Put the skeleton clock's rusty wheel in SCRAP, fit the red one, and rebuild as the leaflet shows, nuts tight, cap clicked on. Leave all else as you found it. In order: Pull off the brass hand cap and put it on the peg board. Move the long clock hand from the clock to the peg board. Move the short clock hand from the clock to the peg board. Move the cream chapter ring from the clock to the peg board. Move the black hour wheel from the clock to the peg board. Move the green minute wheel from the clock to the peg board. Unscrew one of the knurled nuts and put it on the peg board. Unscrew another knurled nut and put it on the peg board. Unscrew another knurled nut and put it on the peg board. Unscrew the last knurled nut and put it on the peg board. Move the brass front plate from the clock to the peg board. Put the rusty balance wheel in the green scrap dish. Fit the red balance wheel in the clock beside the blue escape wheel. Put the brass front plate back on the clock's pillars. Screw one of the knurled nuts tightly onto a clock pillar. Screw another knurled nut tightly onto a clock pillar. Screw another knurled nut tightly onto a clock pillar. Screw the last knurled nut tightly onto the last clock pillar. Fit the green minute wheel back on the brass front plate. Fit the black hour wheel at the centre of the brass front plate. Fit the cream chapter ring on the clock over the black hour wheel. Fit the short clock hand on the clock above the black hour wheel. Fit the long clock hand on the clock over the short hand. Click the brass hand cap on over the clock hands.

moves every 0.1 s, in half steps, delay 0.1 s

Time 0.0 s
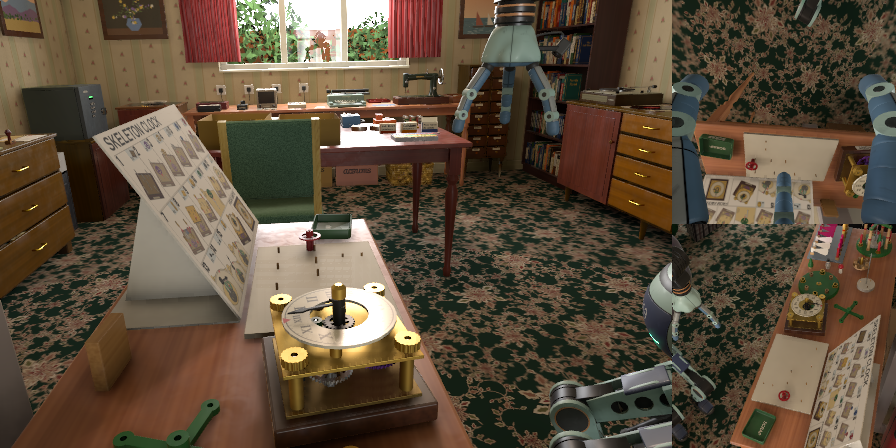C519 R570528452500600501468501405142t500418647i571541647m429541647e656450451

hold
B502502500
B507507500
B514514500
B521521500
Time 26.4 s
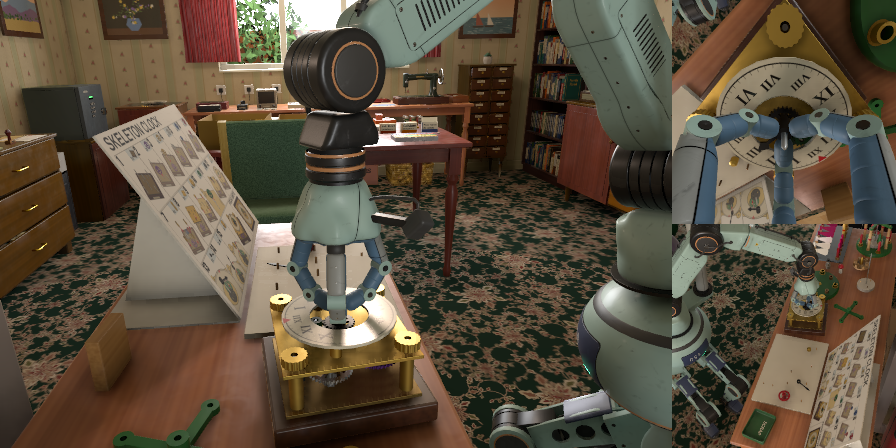C519 R500567366500600499412500452011t500486633i512507634m488507634e569469408

Rt500503497i494497495m505497495
Rt500503497m506496495
hold
Ri496497497m505497497
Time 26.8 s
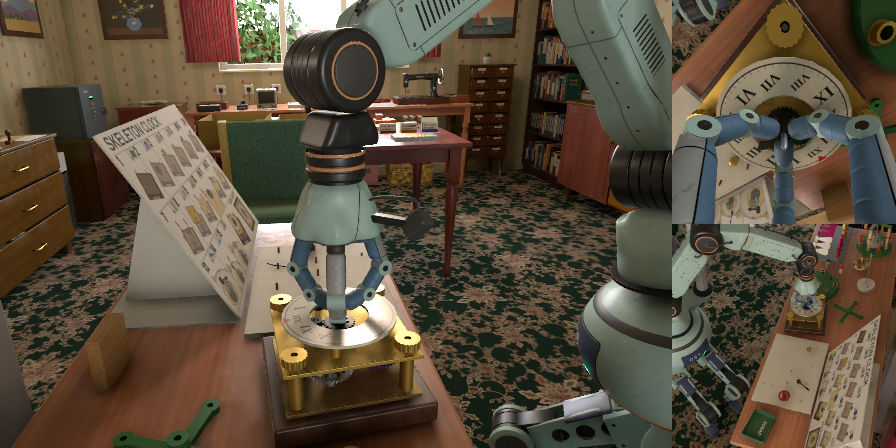C519 R500567366500600499412500452010t500487632i511507632m489506632e569469408

hold
hold
R500486500
R500472500
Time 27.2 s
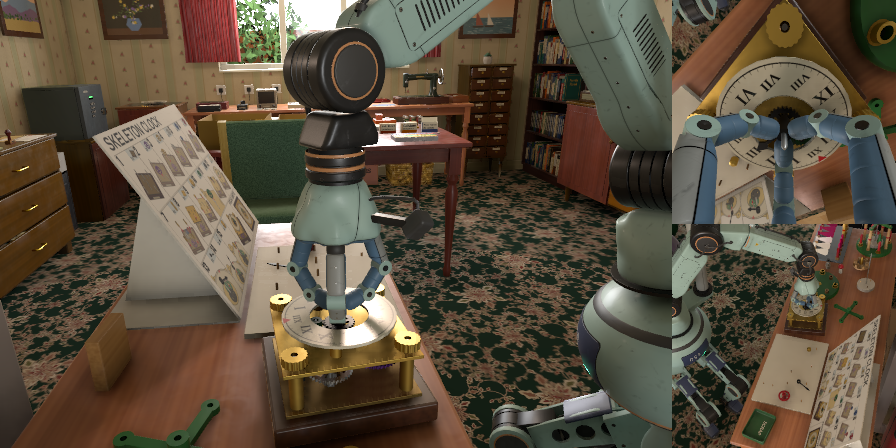C519 R500567366500600499412500452010t500487632i511506632m489506632e569469408

R500466500
R500466504
R493470526502502499500
R483474554502506499500
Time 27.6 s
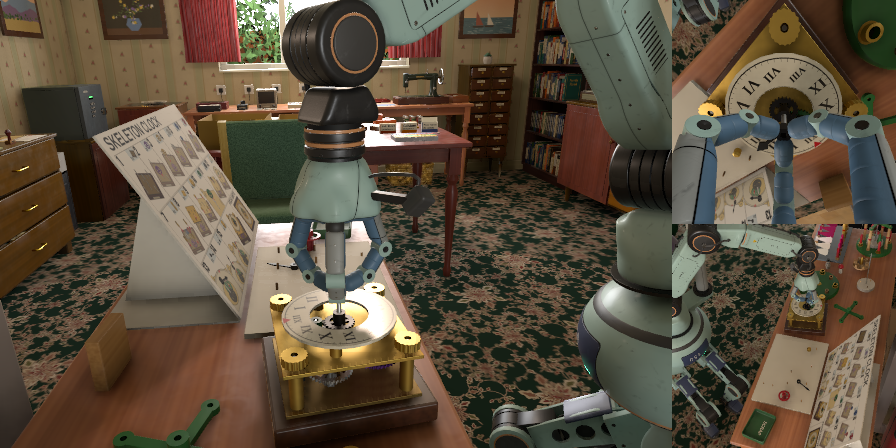C519 R500560366500600499412500452010t500487632i511506632m489506632e571467409

R473484582500508500500
R467494601500510500500
R467498608501510502500
R467500608501510502500
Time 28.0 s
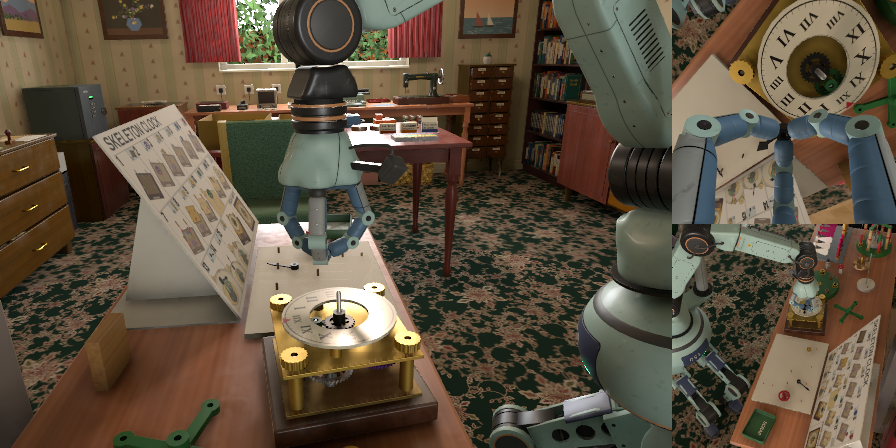C519 R495557382500600500410500457010t500487632i511506632m489506632e571466415

R467500608500510500500
R467502608502510499500
R467510605503510501500
R468524598503510501500
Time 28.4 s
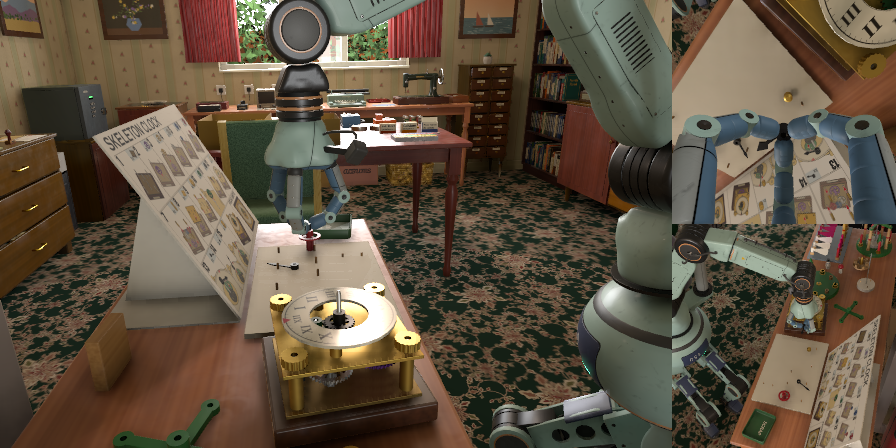C519 R488557406500600499407500464010t500487632i511506632m489506632e569466423

R474550579501510502500
R482576552500510500500
R491592525502510499500
R497596508503508501500
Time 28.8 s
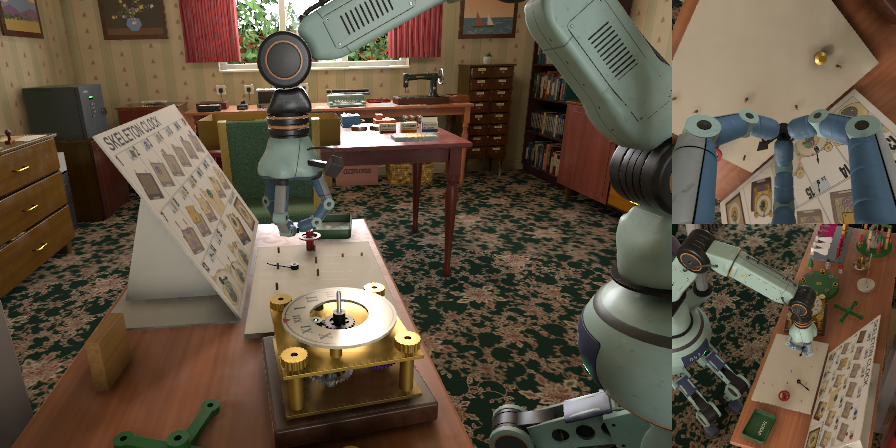C519 R483567423500600499404500471010t500487632i511506632m489506632e564471428

R500586500501506502500
R500568500
R500546500
R500528500
